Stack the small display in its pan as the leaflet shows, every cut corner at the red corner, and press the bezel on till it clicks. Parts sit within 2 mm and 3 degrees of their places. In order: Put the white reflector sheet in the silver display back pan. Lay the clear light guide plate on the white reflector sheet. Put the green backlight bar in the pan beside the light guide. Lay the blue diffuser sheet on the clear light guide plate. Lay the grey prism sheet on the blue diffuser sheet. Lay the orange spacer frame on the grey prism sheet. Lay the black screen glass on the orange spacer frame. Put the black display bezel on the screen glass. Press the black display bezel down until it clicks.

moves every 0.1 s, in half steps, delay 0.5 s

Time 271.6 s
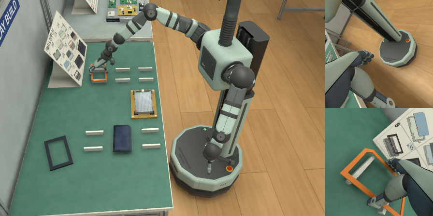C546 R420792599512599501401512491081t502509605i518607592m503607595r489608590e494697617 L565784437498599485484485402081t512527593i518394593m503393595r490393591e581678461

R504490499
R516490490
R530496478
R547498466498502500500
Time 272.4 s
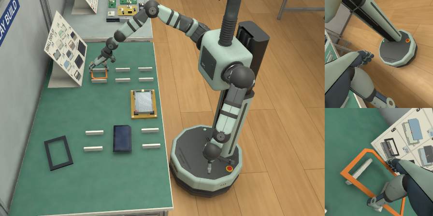C546 R423789596512599501401512491081t502508605i518607592m503607595r489608590e496694617 L565784437498599485484485402081t512527593i518394593m503393595r490393591e581678461

R581500438
R581500436500502500500
R579498437498502500500
R580498439498504499500
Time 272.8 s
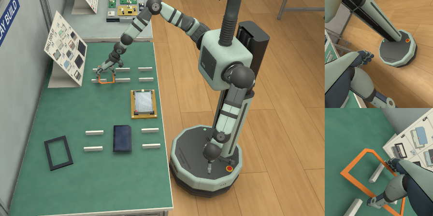C546 R437789584512599500401512492081t502508605i518607592m503607595r489608590e499688613 L565784437498599485484485402081t512527593i518394593m503393595r490393591e581677460

R580498439
R581500436500502500500
R579500437500502500500
R580500439500504500500
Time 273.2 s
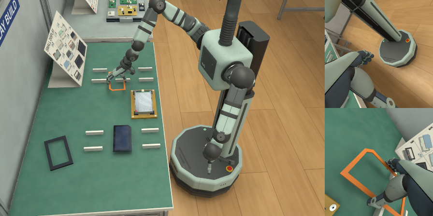C546 R454789570512599500401512495081t502508605i518607592m503607595r489608590e503683604 L565784437498599485484485402081t512527593i518394593m503393595r490393591e581677460

R580500441
R573502445500502500500
R561504454
R544512468
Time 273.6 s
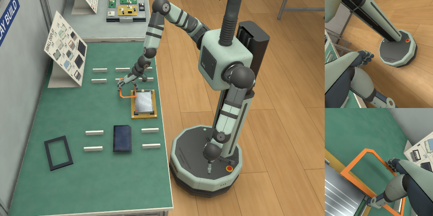C546 R471789556512599499401512497081t502508605i518607592m503607595r489608590e508680591 L565784437498599485484485402081t512527593i518394593m503393595r490393591e581677460

R525516483498502499500
R511510493
hold
R500500502
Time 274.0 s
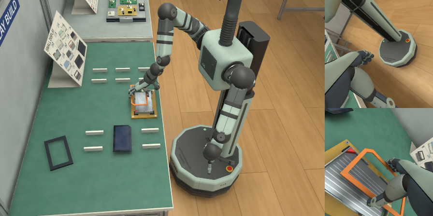C546 R487789544512599499401512498081t502508605i518607592m503607595r489608590e515680578 L565784437498599485484485402081t512527593i518394593m503393595r490393591e581677460

hold
hold
R501504504500500502500
R501510504
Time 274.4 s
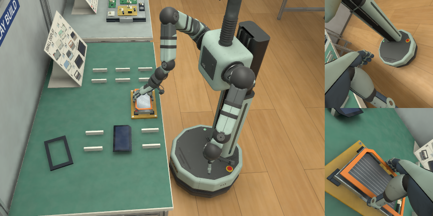C546 R490792541513599498401513499081t502508605i518607592m503607595r489608590e516682575 L565784437498599485484485402081t512527593i518394593m503393595r490393591e581677460

R503510503
R503508503
R501506504
R500504502
R500504502
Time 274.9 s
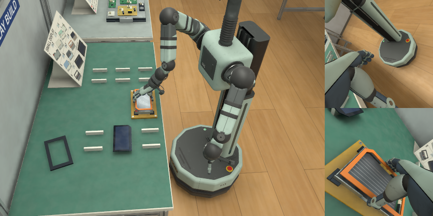C546 R490793541512599498401512499081t502508605i518607592m503607595r489608590e515683574 L565784437498599485484485402081t512527593i518394593m503393595r490393591e581677460

R502506501
R502506501
R500506502
hold
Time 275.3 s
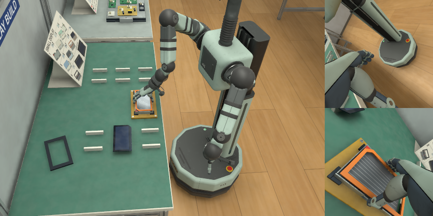C546 R490795541512599498401512499081t502508605i518607592m503607594r489608590e515684573 L565784437498599485484485402081t512527593i518394593m503393595r490393591e581677460

hold
Rt504505501
hold
hold
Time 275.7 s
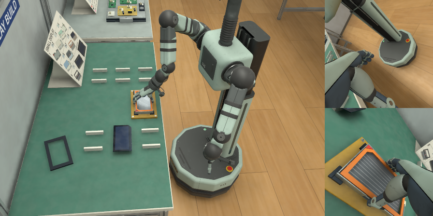C546 R490796541512599498401512499081t502508604i518607592m503608594r489608590e515685573 L565784437498599485484485402081t512527593i518394593m503393595r490393591e581677460

hold
Rt501502500r500499501
Rt499500500i500500501m499500500r500501500
Rt500499500i500501500m500501500r500501499
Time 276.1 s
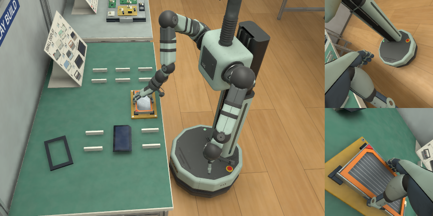C546 R490796541512599498401512499081t503508605i518607592m503608594r489608590e515685573 L565784437498599485484485402081t512527593i518394593m503393595r490393591e581677460

Rt500499500i500501499m500501499r500501499
Rt499499499i500501498m500502498r500501498
Rt498497499i500502498m500502498r500502498
Rt501491498m500501499r500501499
Rt505481496i500501500m500499501r500499501
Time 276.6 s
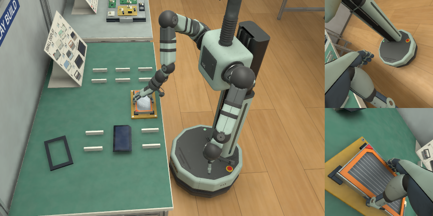C546 R490796541512599498401512499081t503507605i518608592m503608594r489609590e515685573 L565784437498599485484485402081t512527593i518394593m503393595r490393591e581677460

Rt508477494i499499501m500497502r500498502
Rt507479493i499498502r500497502
Rt505485493i499497502r500498502
Rt503491495i500497502r500498501
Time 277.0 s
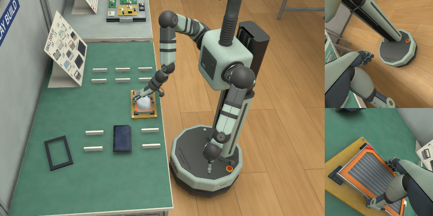C546 R490796541512599498401512499081t502503604i518610590m503610592r489611588e514685573 L565784437498599485484485402081t512527593i518394593m503393595r490393591e581677460

R501498504m500499500
hold
Rr500499501
R503500503
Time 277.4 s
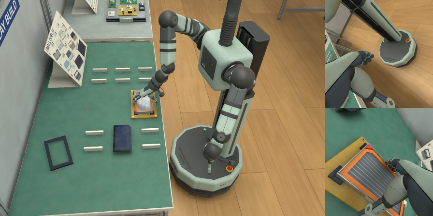C546 R490796541512599498401512499081t510479597i518608592m503608594r489608590e515685573 L565784437498599485484485402081t512527593i518394593m503393595r490393591e581677460

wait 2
R499498502
R494498501
R494494501 L503498503
R497488503t500499499
R499478502
R499466504t501498499
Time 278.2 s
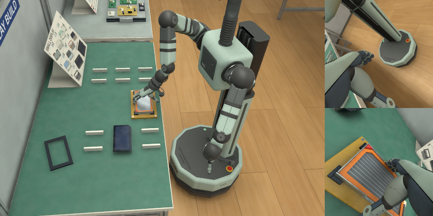C546 R490796541512599498401512499081t512474594i518606593m503607594r490607591e514685573 L565784437498599485484485402081t512527593i518394593m503393595r490393591e581677460

R490456519500498502500
R478452536500494502500 L503498503
R460466564501490504500 L503498503
R447484585499484504500
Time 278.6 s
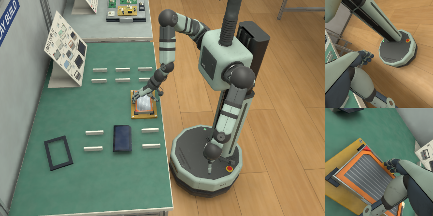C546 R489794541512599498401512499081t512474593i518606593m503607594r490607591e515683574 L565784437498599485484485402081t512527593i518394593m503393595r490393591e581677460

R446496598499482504500e461496600
R449498601499482504500
R460496605501484504500 L502498501e488502503
R474492610501484506500 L504498501e484502504
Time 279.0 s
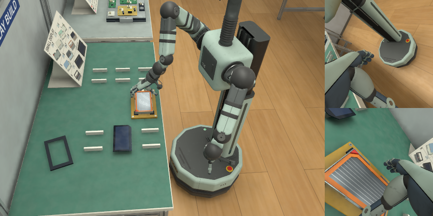C546 R484785549510600499401510495081t513472593i518606593m503607594r490607591e515676584 L565784437498599485484485402081t512527593i518394593m503393595r490393591e581677461

R485488611500482506500
R493488611499482504500
R500490605499484504500 L503498503
R501490593499486504500
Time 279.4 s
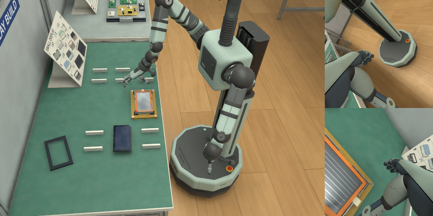C546 R473784570506600500402506482081t513472593i518606593m503607594r490607591e509675608 L565784437498599485484485402081t512527593i518394593m503393595r490393591e580677461

R502492572500490502500
R502494549500492502500
R500496525 L502500500
hold
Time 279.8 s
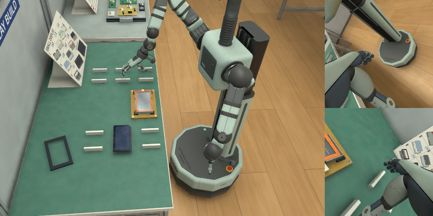C546 R470782594502600500405502470081t513472593i518606593m503607594r490607591e514676638 L566784437498599485484485402081t512527593i518394593m503393595r490393591e579677461

hold
hold
hold
hold
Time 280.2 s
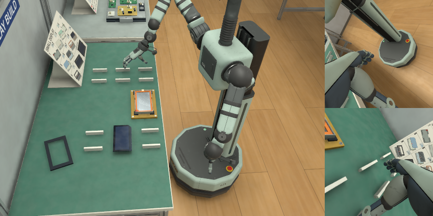C546 R470781605500600500407500464081t513472593i518606593m503607594r490607591e522679652 L566784438498599485484485402081t512527593i518394593m503393595r490393591e579678461

hold
L502498500
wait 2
L502500501
hold
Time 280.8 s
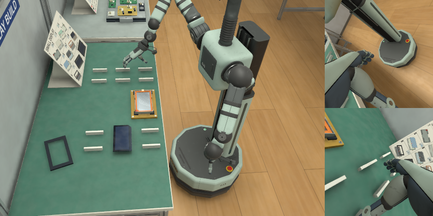C546 R470781605500600500406500465081t513472593i518606593m503607594r490607591e522679652 L566784438498599485484485402081t512527593i518394593m503393595r490393591e579677461

B500501499
B499503494
B498507485
B497512477
B497516469
B496519462
B495522455
